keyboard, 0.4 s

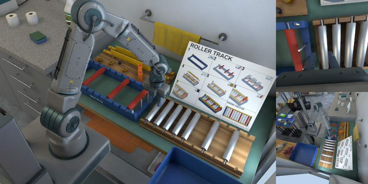R 92 830 776, 0 100 1, 84 0 -55, 36. Base. Camera 912, 1 70 71, 100 -1 0

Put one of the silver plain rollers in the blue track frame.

> d5 f4 s2
